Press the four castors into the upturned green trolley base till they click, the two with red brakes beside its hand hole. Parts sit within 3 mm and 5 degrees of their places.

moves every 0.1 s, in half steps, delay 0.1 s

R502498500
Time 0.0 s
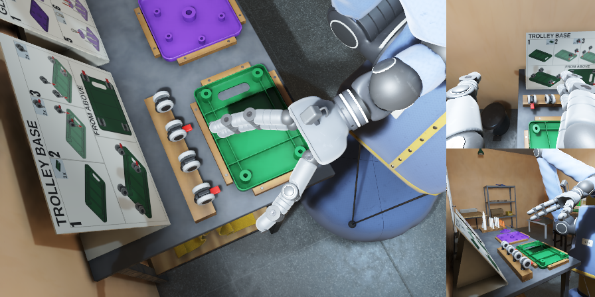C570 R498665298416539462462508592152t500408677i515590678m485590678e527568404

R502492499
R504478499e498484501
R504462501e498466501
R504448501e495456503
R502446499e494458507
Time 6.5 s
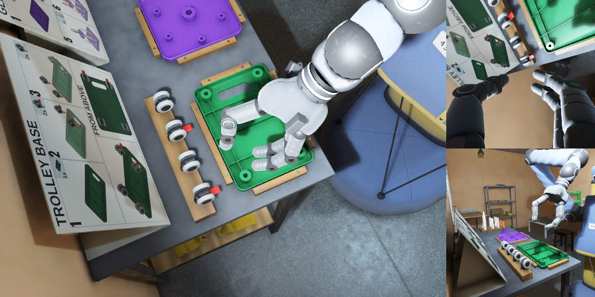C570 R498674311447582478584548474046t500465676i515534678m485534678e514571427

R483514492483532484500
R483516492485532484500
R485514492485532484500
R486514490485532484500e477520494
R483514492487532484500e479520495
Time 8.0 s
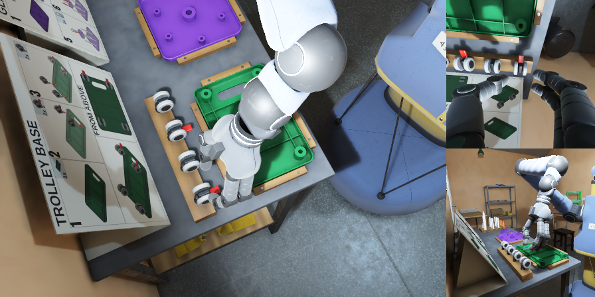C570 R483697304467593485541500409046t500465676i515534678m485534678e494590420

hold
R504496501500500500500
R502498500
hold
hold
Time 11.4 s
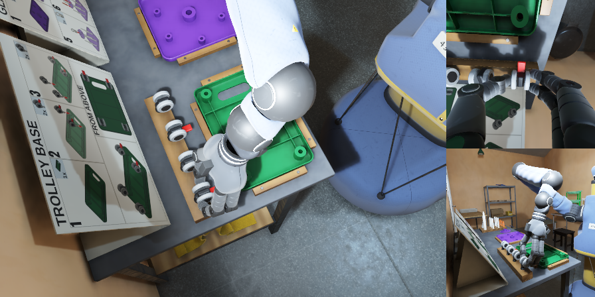C570 R478713302467593486539500408031t500473676i515526678m485526678e488597415

Rt500528488i500476491m500476491
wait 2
R502484500
R504470501
R505450505500496500500
R506438510500492500500
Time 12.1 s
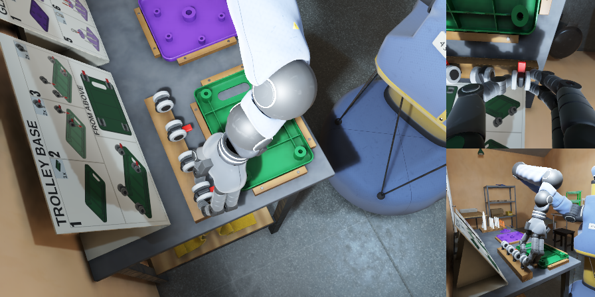C570 R478711302467593486539500408030t500474676i515526678m485526678e489596415

R510434525502480500500e511480554
R515438539502470500500e510484575
R519446550502464500500
R520456554502464499500
R523470564504464499500
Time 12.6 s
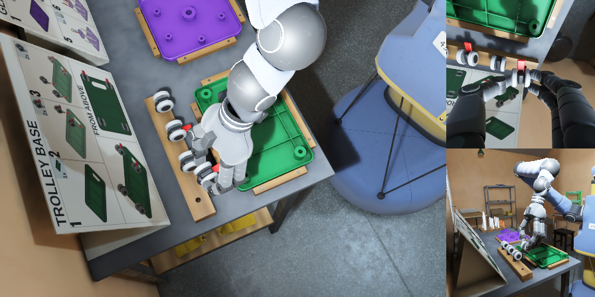C570 R482694311471593479560500420029t500474676i515525678m485526678e491593436

R526480570504464499500e496520600
R529488575502464499500e497528604
R530494580502464499500e496536606
R529498581502462499500e497544604
R528498579504462499500
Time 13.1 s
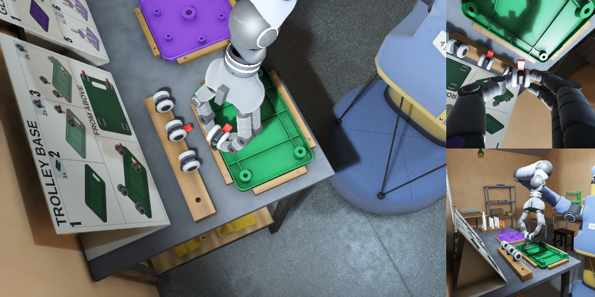C570 R488691328479594473581501441029t500474676i515525678m485526678e491597458

R530498580504464499500
R530498578504464499500
R530498580504464499500e505556594
R528498579504464499500e499570586
R530498579504464499500e492582581
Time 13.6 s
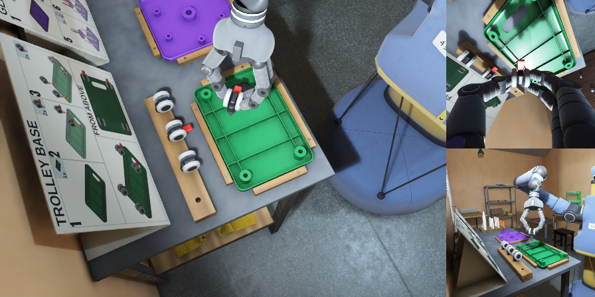C570 R496691352490594469597502475029t500474676i515525678m485526678e492614488

R528498579504462499500
R526500577504462499500
R527506573504464499500
R524514562504464499500
R520522552504464499500
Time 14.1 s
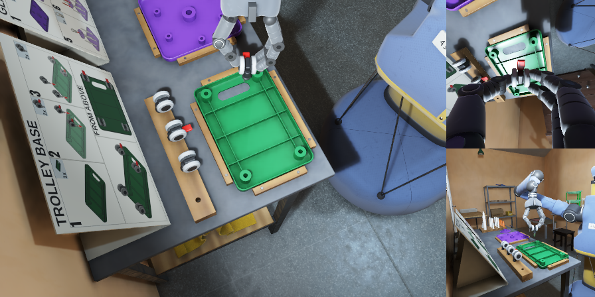C570 R502692370499595468600502506029t500474676i515525678m485526678e492629503

R516530545504464499500e506548534
R514534536504464499500
R512530528504470499500
R508524518504478499500
R506512510
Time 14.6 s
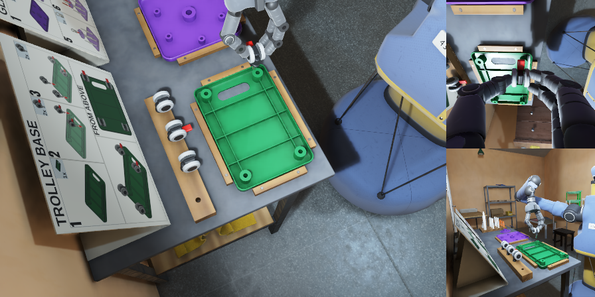C570 R506700381510595471593501537029t500474676i515525678m485526678e493641511

hold
hold
R502496499
hold
hold
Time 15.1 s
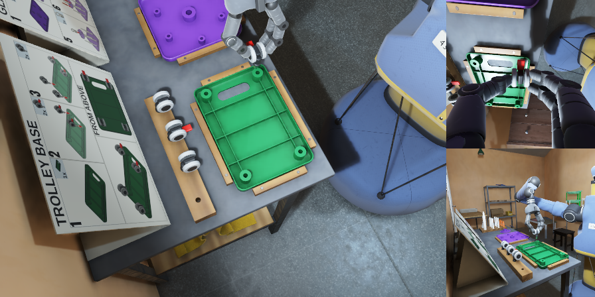C570 R507702382511596473591501541029t500474676i515525678m485526678e493642511

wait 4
R502496499500498500500
hold
R504498501
R504498501
hold
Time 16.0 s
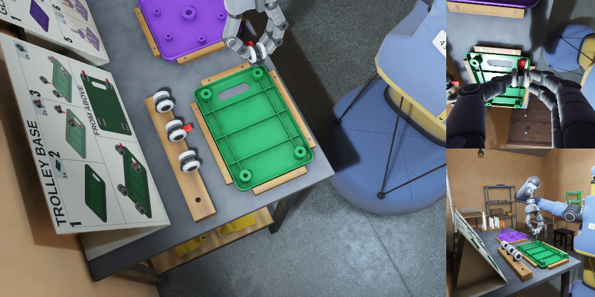C570 R507702382512596473591501542029t500474676i515525678m485526678e493642511

R500502498497502495500
R500506498497504489500
R500514500497504487500
R500516498496502491500
R502514499e496536509
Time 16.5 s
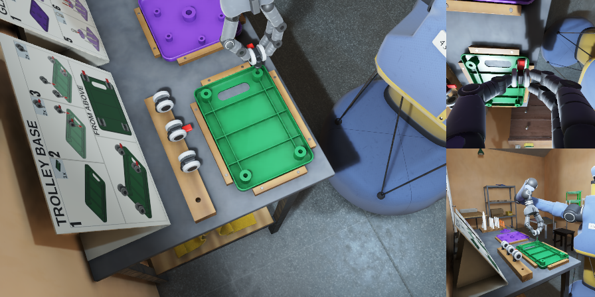C570 R507705382519594470592494540029t500474676i515525678m485526678e492648513

R502508499e493528502
R502506499
R502506500
hold
hold
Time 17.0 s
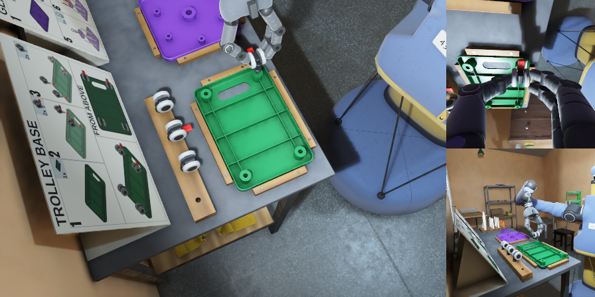C570 R507707382519594470592494540029t500474676i515525678m485526678e491651513

hold
R502508499
R502518499
R502522500
R504520501
R504518501
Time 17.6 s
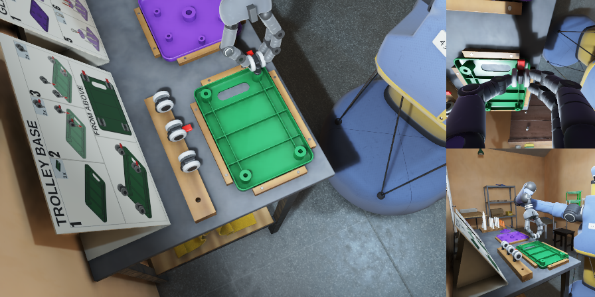C570 R507710382519594470592494540029t500474676i515525678m485526678e491652513

R504518499
R502522499
R502522499
hold
R504520499
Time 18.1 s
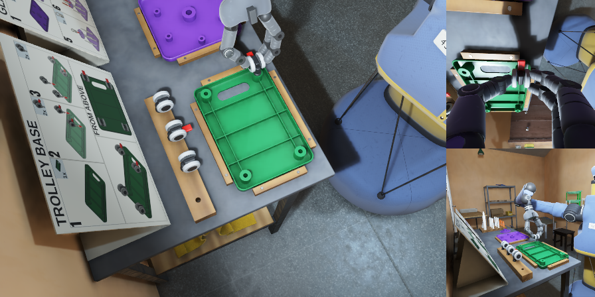C570 R507712382519593469592495540029t500474675i515526677m485526677e491654514

R504512499
R504504499
R504496499
R504490499
R504490499
hold
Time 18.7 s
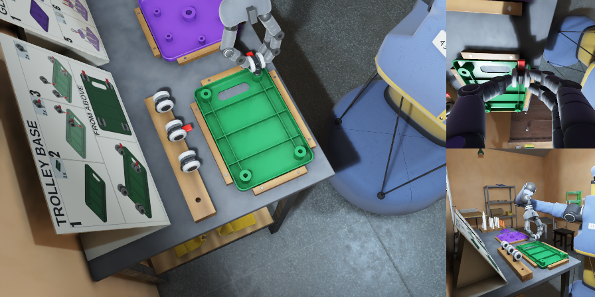C570 R507711382519593470592494540029t500474675i515525677m485526677e491653513

hold
hold
R502500500
R502504500500500500500t500521492i500483495m500482495
Rt500507498i500494499m500494499
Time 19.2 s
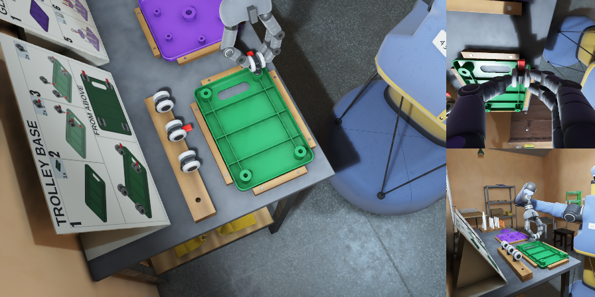C570 R507711382519594470592494540029t500474675i515526677m485526677e491653513

Rt500499500i500501500m500501500
Rt500498500i500502500m500502500
Rt500497500i500503500m500503500
Rt500496500i500504500m500504500
Rt500494500i500506500m500506500
Rm500504500
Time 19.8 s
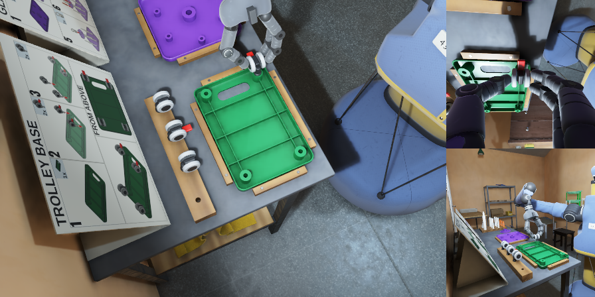C570 R507711382519593470592494540037t500470676i515529678m485529678e491654513

Rt500497501i500503500
Rm500501500
hold
hold
R501486502
R498472508500502500500
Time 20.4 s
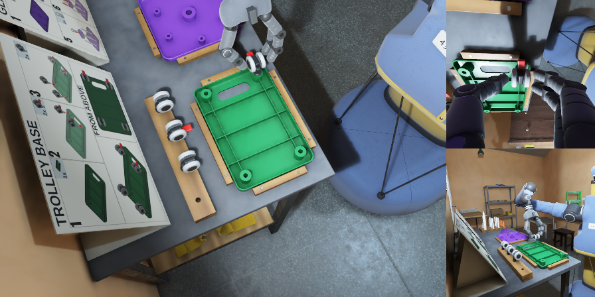C570 R507711382519594470592494540046t500465677i515534678m485534678e491654513

R491450510500506500500t500499500e511490507
R484438506500512500500
R478442490502524500500
R475460475502534500500
R474474465501538502500
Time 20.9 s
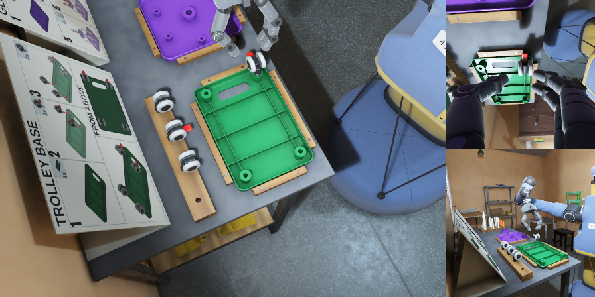C570 R502699382515594468596494527047t500464677i515534678m485534678e492649513

R474482463500538502500
R472486462500538502500
R470492462500540502500e495472478
R471494460499540504500e496468476
R471494460499538504500e493470471
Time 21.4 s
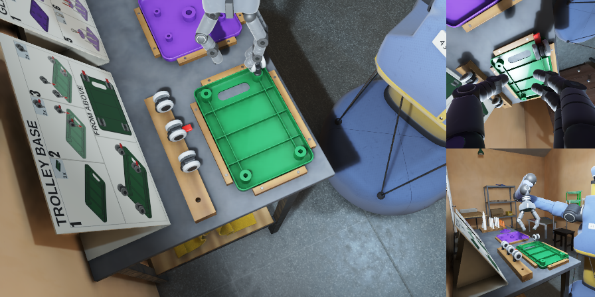C570 R492696371501594466599495488047t500464677i515534678m485534678e490638505

R471498460500538502500e490472467
R471498460500538502500e490470465
R471496460499538504500
R470496462499540504500
R471496460499540504500
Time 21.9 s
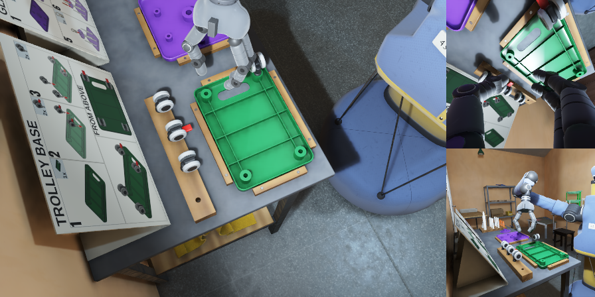C570 R484696362489594469591497458047t500464677i515534678m485534678e488629496

R469498459499538504500
R469500459500538502500e493462445
R471500460500538502500e504446443
R471502458499538504500e509440440
R469506459501538504500e504450435
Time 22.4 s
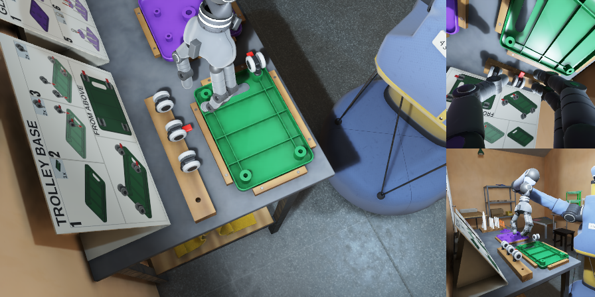C570 R475696351478594476570498429047t500464677i515534678m485534678e486617480

R469512459500538502500e497464429
R471516460500538502500
R477516468499532504500
R483512477499522504500
R493506488500512502500
